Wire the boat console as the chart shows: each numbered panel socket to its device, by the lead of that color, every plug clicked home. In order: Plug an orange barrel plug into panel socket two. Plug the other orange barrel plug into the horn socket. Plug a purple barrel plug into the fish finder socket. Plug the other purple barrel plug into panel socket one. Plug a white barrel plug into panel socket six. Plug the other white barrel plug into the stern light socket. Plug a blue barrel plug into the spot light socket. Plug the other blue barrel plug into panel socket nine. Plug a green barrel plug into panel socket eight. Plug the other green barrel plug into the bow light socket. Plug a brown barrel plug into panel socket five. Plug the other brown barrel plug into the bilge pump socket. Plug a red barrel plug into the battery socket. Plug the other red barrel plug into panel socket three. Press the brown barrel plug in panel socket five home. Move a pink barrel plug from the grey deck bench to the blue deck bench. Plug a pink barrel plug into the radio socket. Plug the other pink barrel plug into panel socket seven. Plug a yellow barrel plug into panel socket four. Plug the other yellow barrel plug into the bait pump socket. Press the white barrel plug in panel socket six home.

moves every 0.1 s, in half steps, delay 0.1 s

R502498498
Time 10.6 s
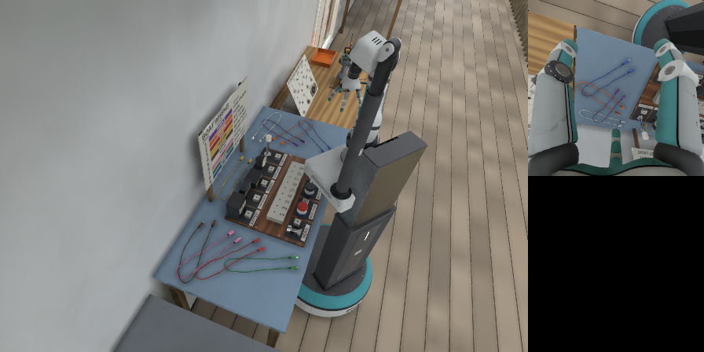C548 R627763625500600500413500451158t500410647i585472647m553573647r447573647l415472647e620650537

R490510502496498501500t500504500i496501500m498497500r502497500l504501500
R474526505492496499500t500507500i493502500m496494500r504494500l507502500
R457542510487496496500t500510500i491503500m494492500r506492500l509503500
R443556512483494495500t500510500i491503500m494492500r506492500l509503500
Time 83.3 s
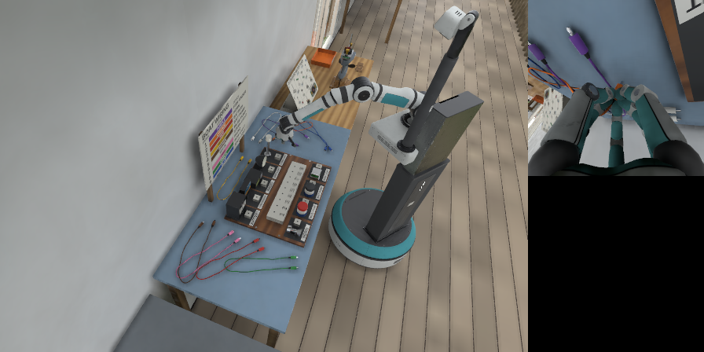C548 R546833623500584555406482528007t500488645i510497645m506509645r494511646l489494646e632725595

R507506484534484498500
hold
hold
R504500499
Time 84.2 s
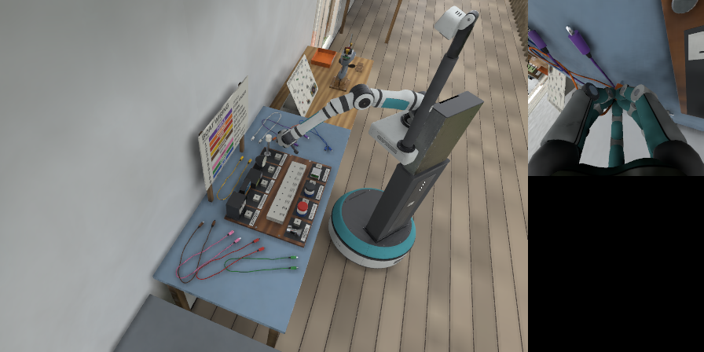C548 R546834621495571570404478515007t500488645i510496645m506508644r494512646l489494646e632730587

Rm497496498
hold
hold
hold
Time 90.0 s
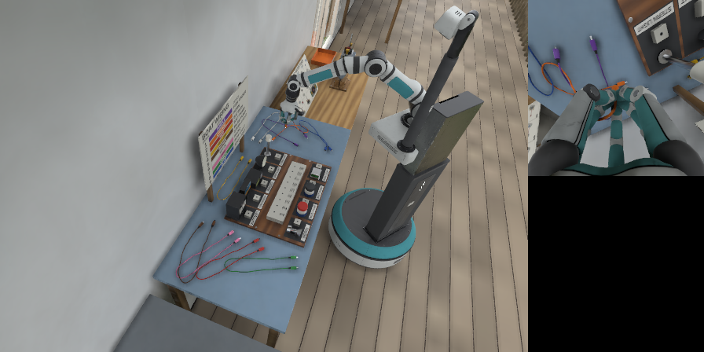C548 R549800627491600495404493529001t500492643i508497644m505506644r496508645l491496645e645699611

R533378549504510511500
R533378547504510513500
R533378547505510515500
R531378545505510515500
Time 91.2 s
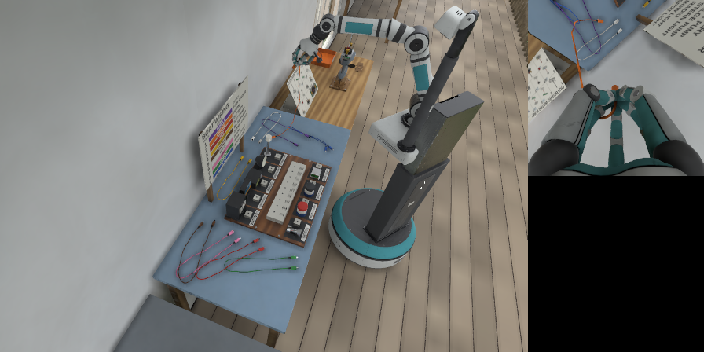C548 R553716645449585510422449536001t500492643i508497644m505506644r496508645l491496645e682668608

R465408476506496521500
R474418478503498518500
R480426481505498515500
R486432488505498515500
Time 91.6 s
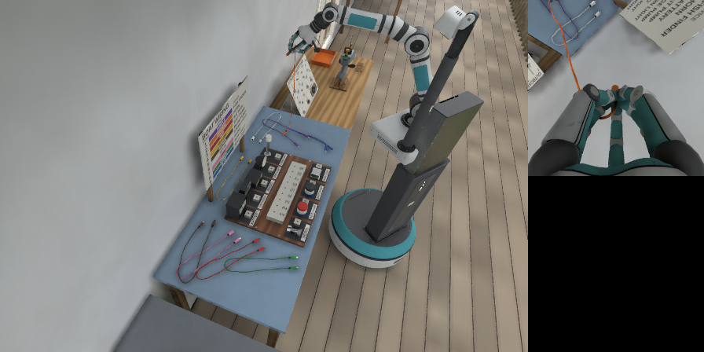C548 R546699641439578512428439533001t500492643i508497644m505506644r496508645l491496645e682668607

R492434491503498514500
R501436494503498514500
R509438494502500512500
R526444489502500510500
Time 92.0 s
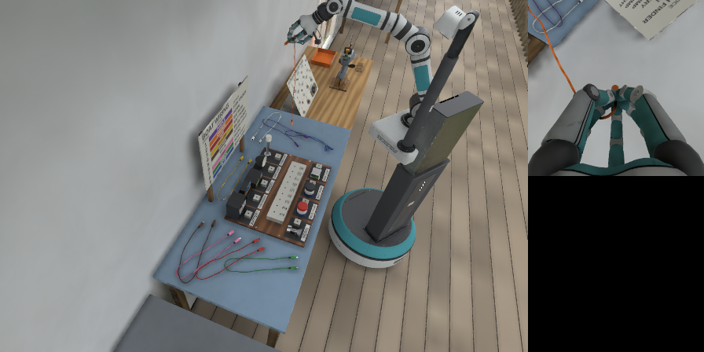C548 R544685639431571513434431531001t500492643i508497644m505506644r496508645l491496645e682667607

R541452482501500508500
R553466476
R558478475
R560486475
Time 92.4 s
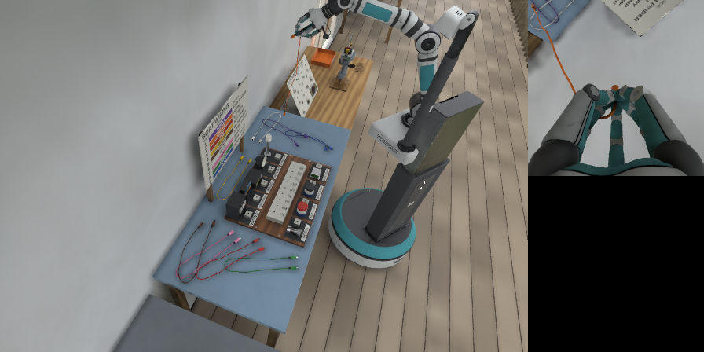C548 R552676635428568514438428530001t500492643i508497644m505506644r496508645l491496645e691664604

R557490477500498498500
R536494485
R513498496
hold
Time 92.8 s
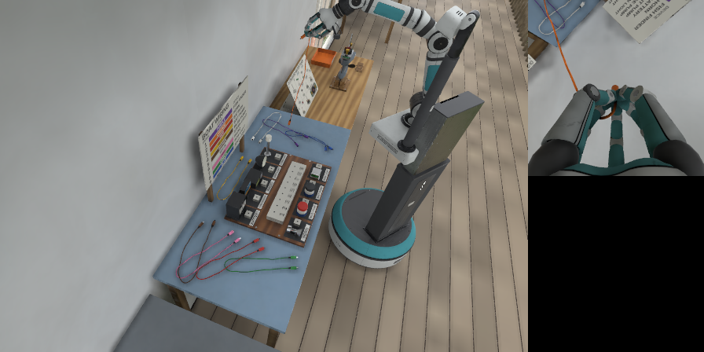C548 R562675631428568513437428530001t500492643i508497644m505506644r496508645l491496645e702661601

hold
hold
hold
R506496501
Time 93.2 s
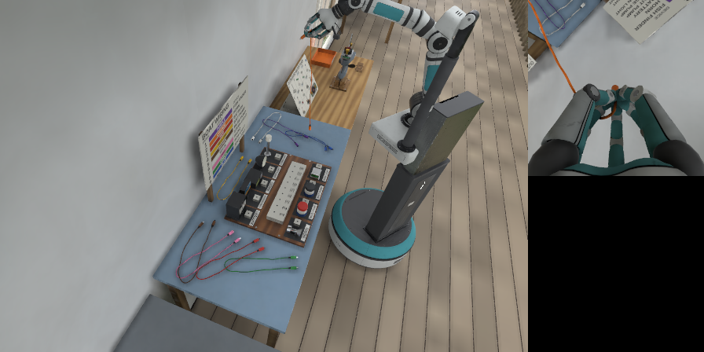C548 R561675631429569513437429530001t500492643i508497644m505506644r496508645l491496645e702661601

hold
R504498501
hold
hold
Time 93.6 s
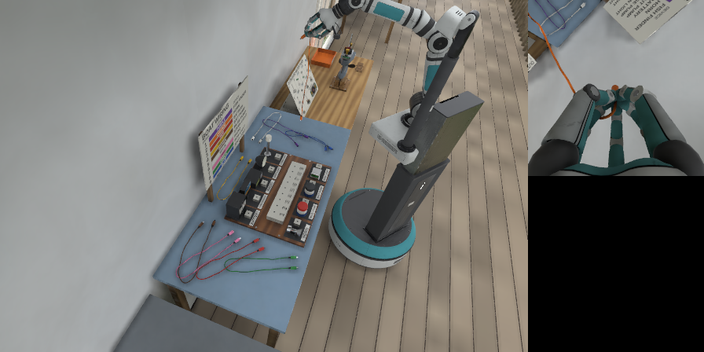C548 R562675631429569513437429530001t500492643i508497644m505506644r496508645l491496645e702661601

hold
hold
hold
hold
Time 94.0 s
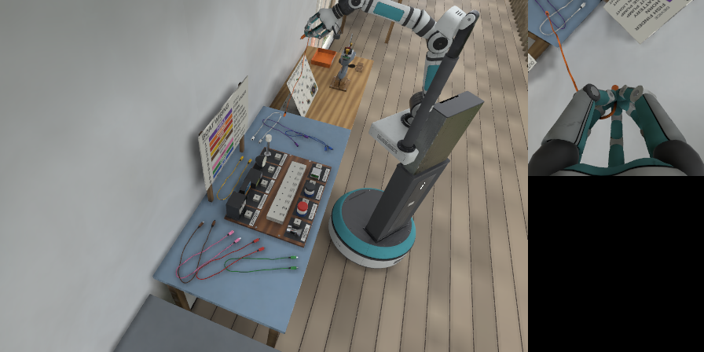C548 R562675631429569513437429530001t500492643i508497644m505506644r496508645l491496645e702661601

hold
hold
hold
hold
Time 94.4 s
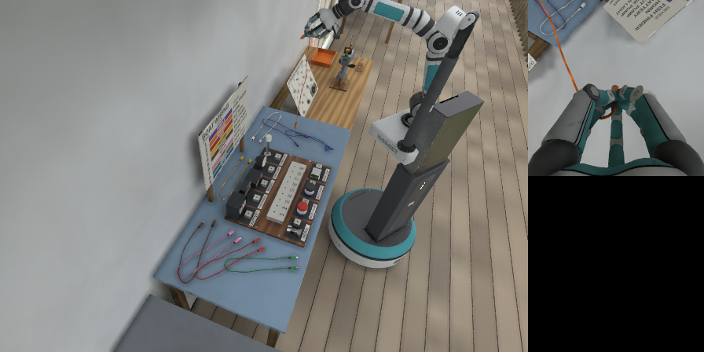C548 R562675631429569513437429530001t500492643i508497644m505506644r496508645l491496645e702661601

hold
hold
hold
hold
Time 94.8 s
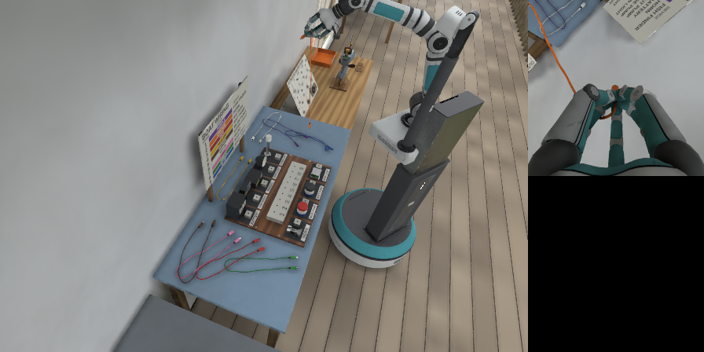C548 R562675631429569513437429530001t500492643i508497644m505506644r496508645l491496645e702661601

hold
hold
hold
hold
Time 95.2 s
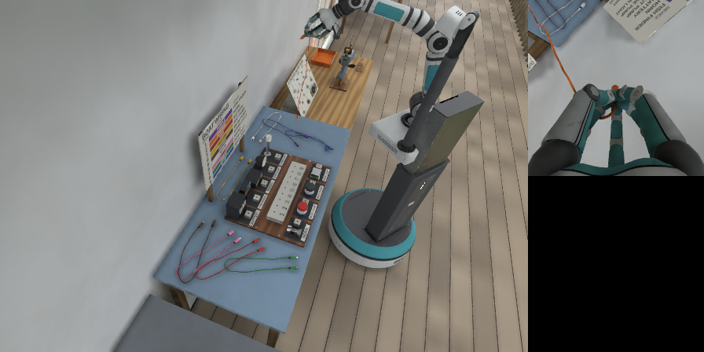C548 R562675631429569513437429530001t500492643i508497644m505506644r496508645l491496645e702661601

hold
hold
hold
hold
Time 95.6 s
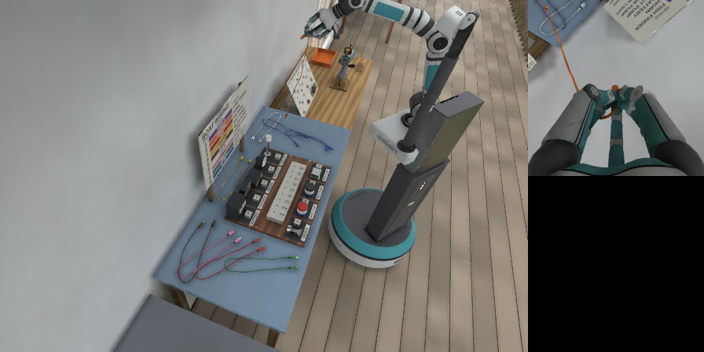C548 R562675631429569513437429530001t500492643i508497644m505506644r496508645l491496645e702661601

hold
hold
hold
hold
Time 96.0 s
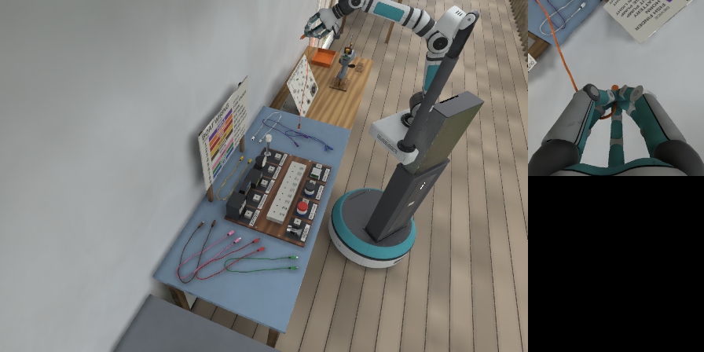C548 R562675631429569513437429530001t500492643i508497644m505506644r496508645l491496645e702661601

hold
hold
hold
hold
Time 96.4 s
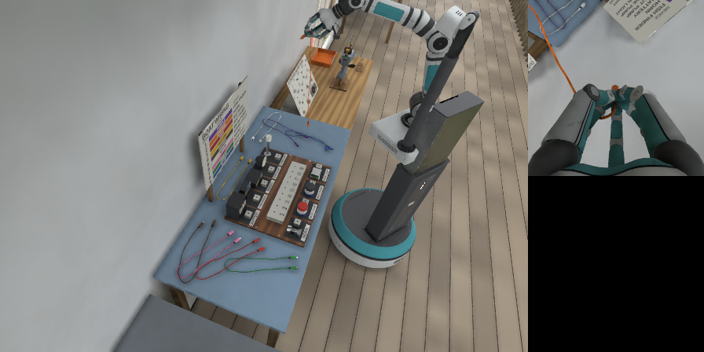C548 R562675631429569513437429530001t500492643i508497644m505506644r496508645l491496645e702661601

hold
hold
hold
hold
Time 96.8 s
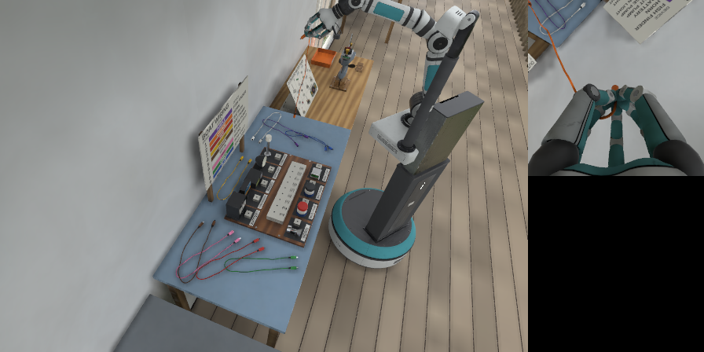C548 R562675631429569513437429530001t500492643i508497644m505506644r496508645l491496645e702661601

hold
hold
hold
hold
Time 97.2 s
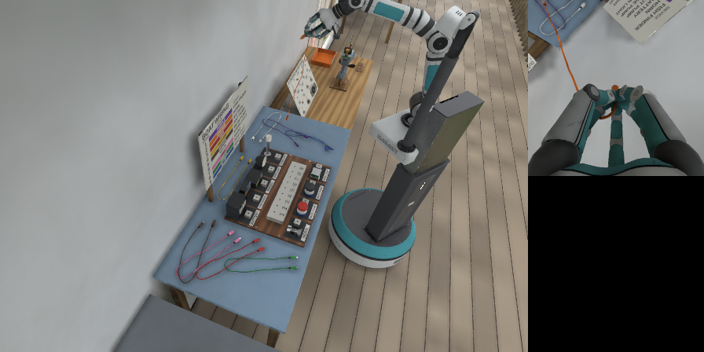C548 R562675631429569513437429530001t500492643i508497644m505506644r496508645l491496645e702661601

hold
hold
hold
hold
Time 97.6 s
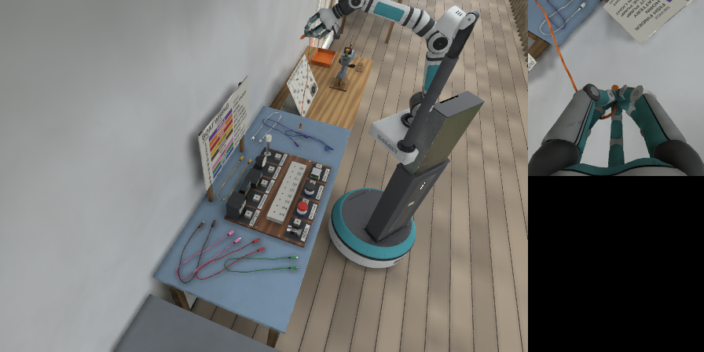C548 R562675631429569513437429530001t500492643i508497644m505506644r496508645l491496645e702661601

hold
hold
hold
hold
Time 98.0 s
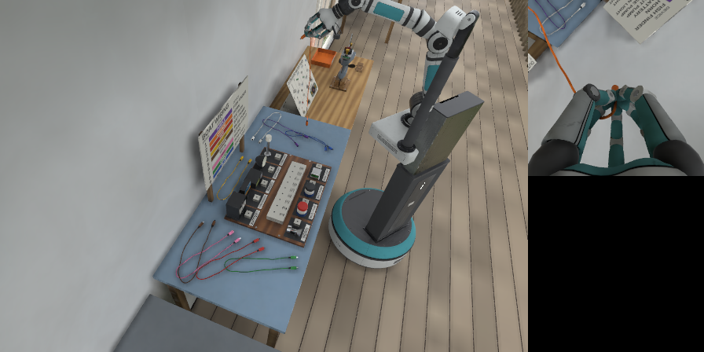C548 R562675631429569513437429530001t500492643i508497644m505506644r496508645l491496645e702661601

hold
hold
hold
hold
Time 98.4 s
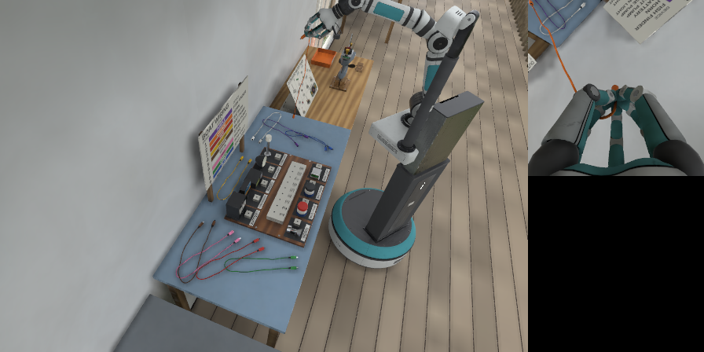C548 R562675631429569513437429530001t500492643i508497644m505506644r496508645l491496645e702661601

hold
hold
hold
hold
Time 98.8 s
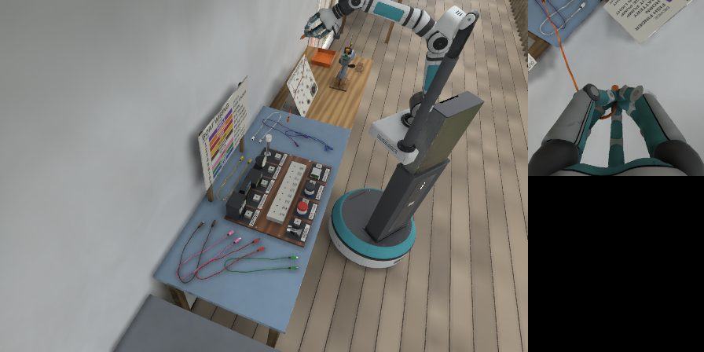C548 R562675631429569513437429530001t500492643i508497644m505506644r496508645l491496645e702661601

hold
hold
hold
hold
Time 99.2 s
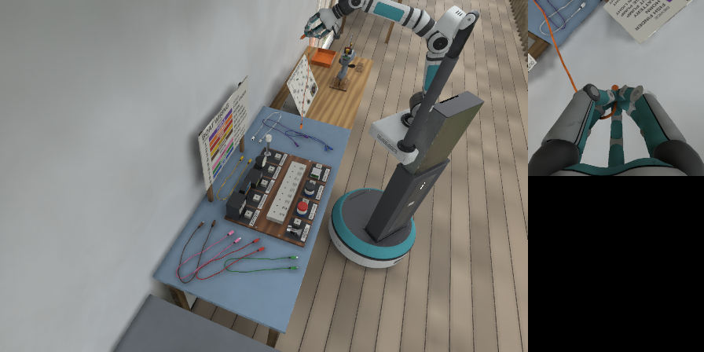C548 R562675631429569513437429530001t500492643i508497644m505506644r496508645l491496645e702661601

hold
hold
hold
hold
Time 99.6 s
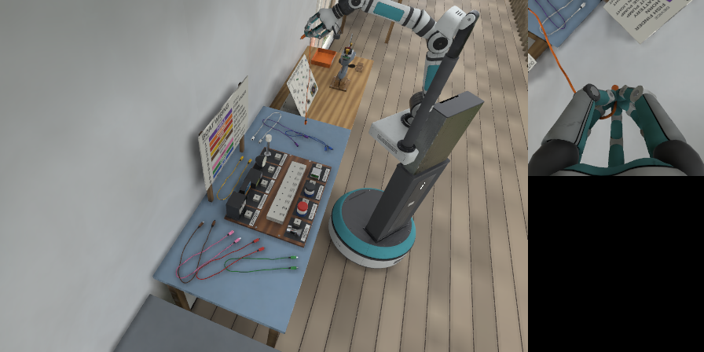C548 R562675631429569513437429530001t500492643i508497644m505506644r496508645l491496645e702661601

hold
hold
hold
hold
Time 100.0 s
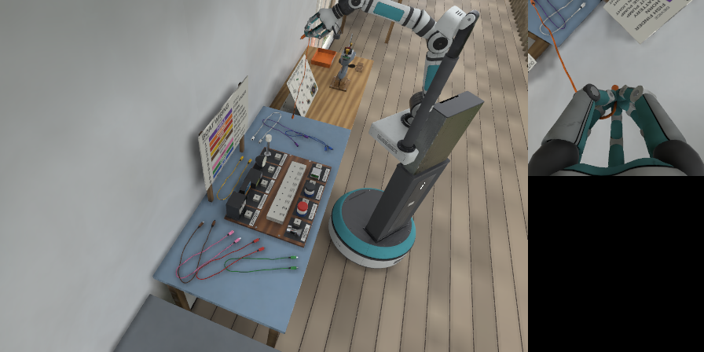C548 R562675631429569513437429530001t500492643i508497644m505506644r496508645l491496645e702661601

hold
hold
hold
hold
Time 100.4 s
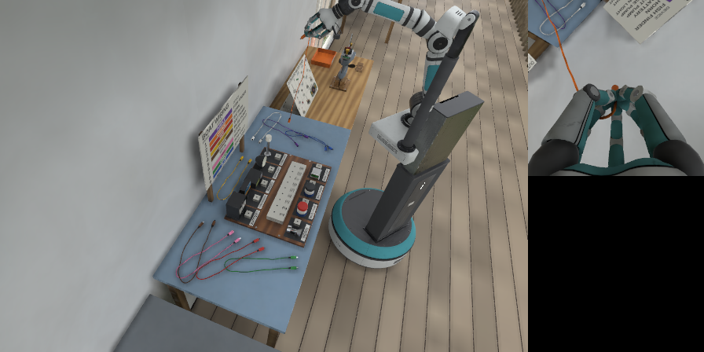C548 R562675631429569513437429530001t500492643i508497644m505506644r496508645l491496645e702661601

hold
hold
hold
hold
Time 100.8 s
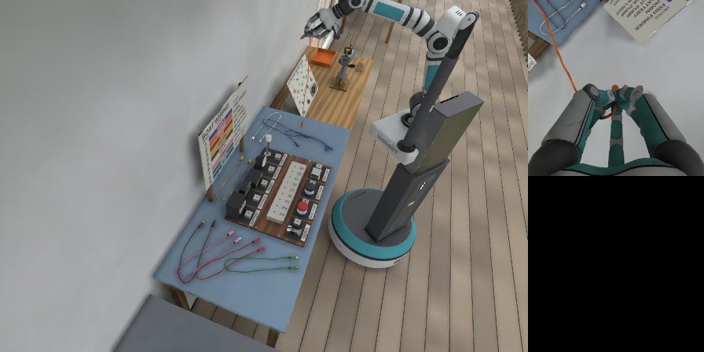C548 R562675631429569513437429530001t500492643i508497644m505506644r496508645l491496645e702661601

hold
hold
hold
hold
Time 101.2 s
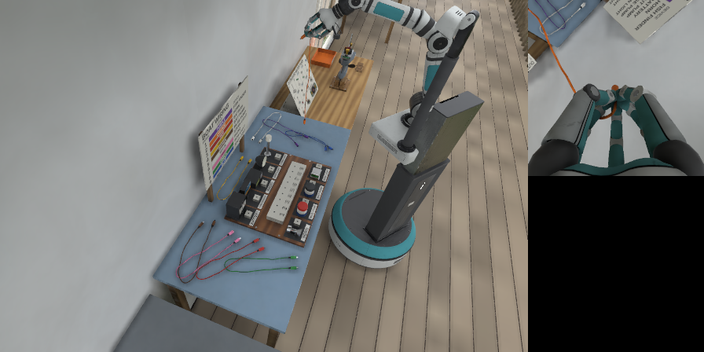C548 R562675631429569513437429530001t500492643i508497644m505506644r496508645l491496645e702661601

hold
hold
hold
hold
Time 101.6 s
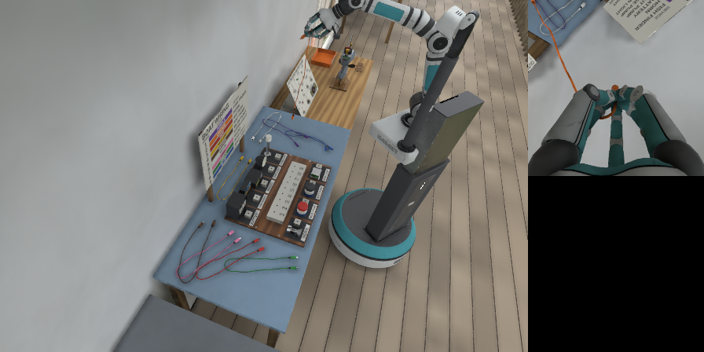C548 R562675631429569513437429530001t500492643i508497644m505506644r496508645l491496645e702661601

hold
hold
hold
hold
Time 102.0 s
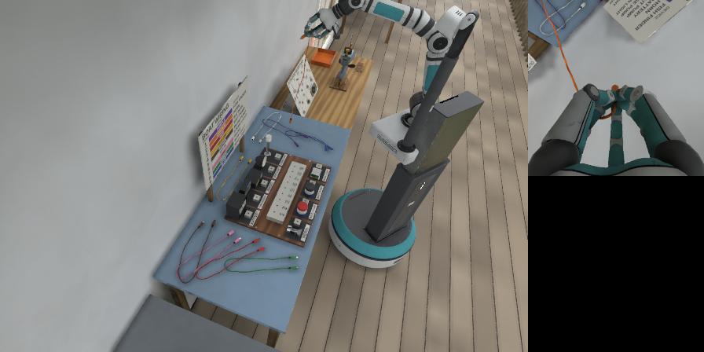C548 R562675631429569513437429530001t500492643i508497644m505507644r496508645l491496645e702661601

hold
hold
hold
hold
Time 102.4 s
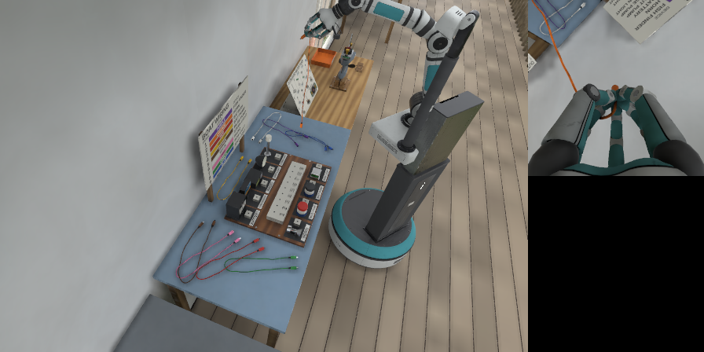C548 R562675631429569513437429530001t500492643i508497644m505507644r496508645l491496645e702661601

hold
hold
hold
hold
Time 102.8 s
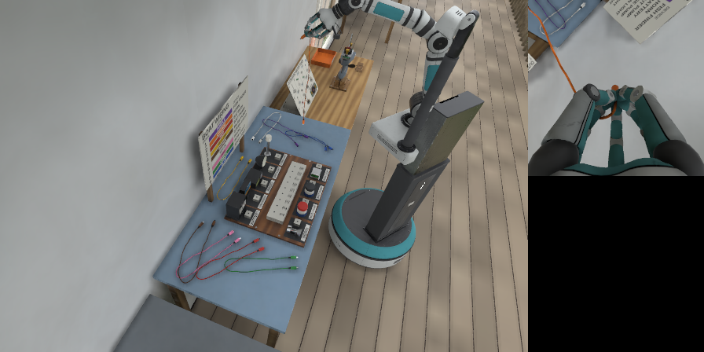C548 R562675631429569513437429530001t500492643i508497644m504507644r496508645l491496645e702661601

hold
hold
hold
hold
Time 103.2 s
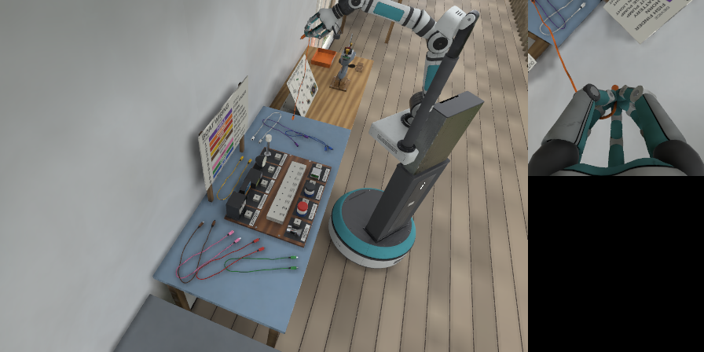C548 R562675631429569513437429530001t500492643i508497644m505507644r496508645l491497645e702661601

hold
hold
hold
hold
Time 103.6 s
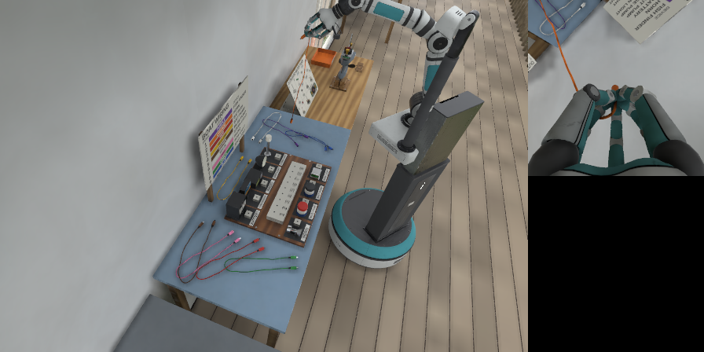C548 R562675631429569513437429530001t500492643i508497644m504507644r496508645l491496645e702661601

hold
hold
hold
hold
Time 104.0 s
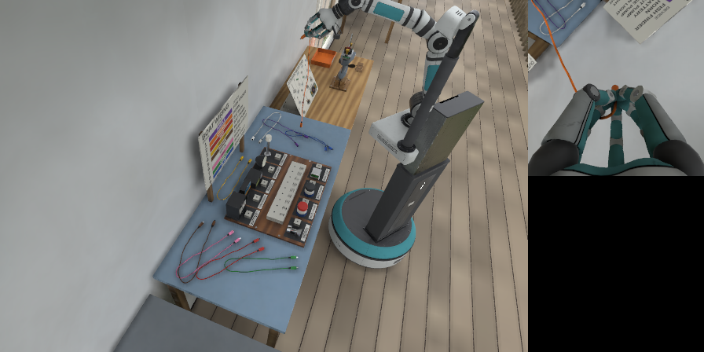C548 R562675631429569513437429530001t500492643i508497644m504507644r496508645l491497645e702661601

hold
hold
hold
hold
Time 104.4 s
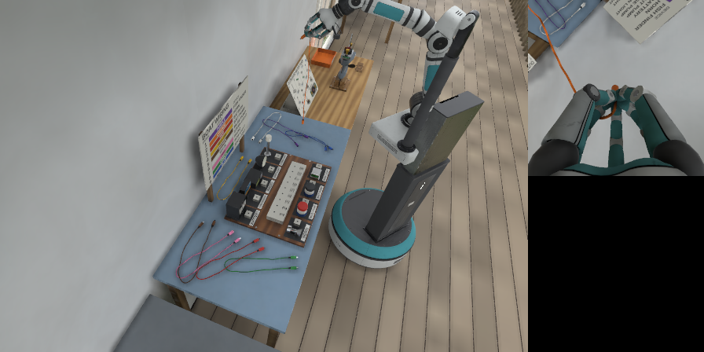C548 R562675631429569513437429530001t500492643i508497644m504507644r495508645l491496645e702661601

hold
hold
hold
hold
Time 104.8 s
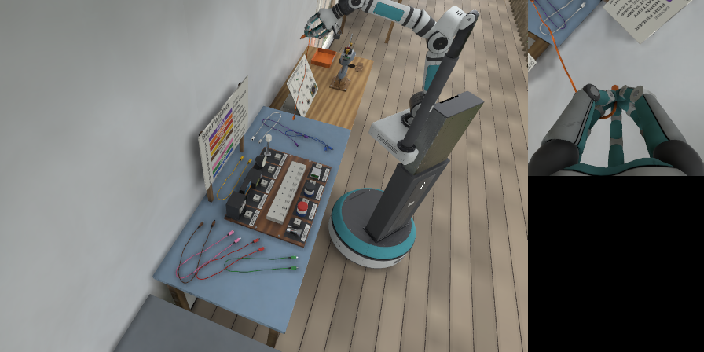C548 R562675631429569513437429530001t500492643i508497644m504507644r495508645l491496645e702661601

hold
hold
hold
hold
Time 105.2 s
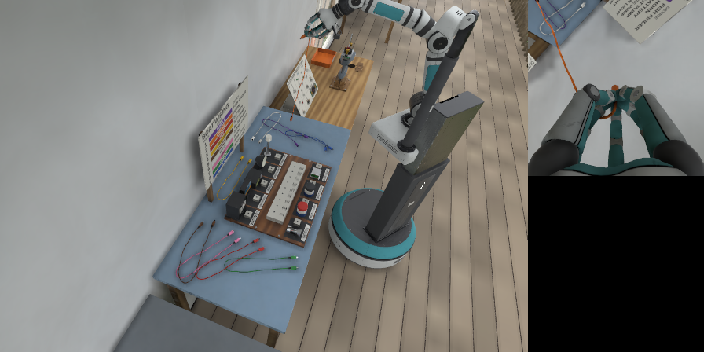C548 R562675631429569513437429530001t500492643i508497644m504507644r495508645l491497645e702661601

hold
hold
hold
hold
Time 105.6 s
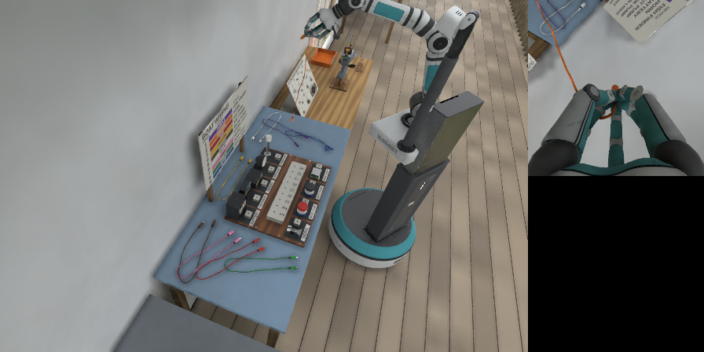C548 R562675631429569513437429530001t500492643i508497644m504507644r495508645l491497645e702661601

hold
hold
hold
hold
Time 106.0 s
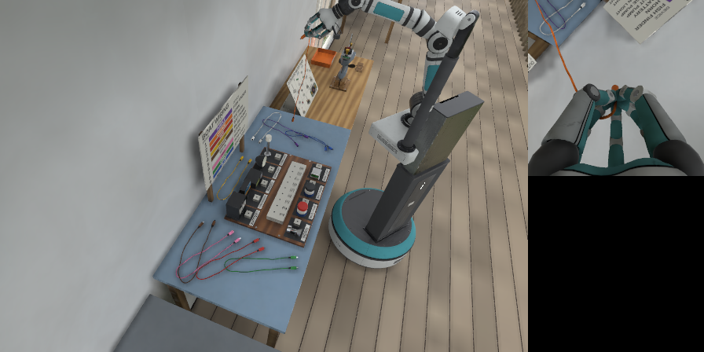C548 R562675631429569513437429530001t500492643i508497644m504507644r495508645l491497645e702661601

hold
hold
hold
hold
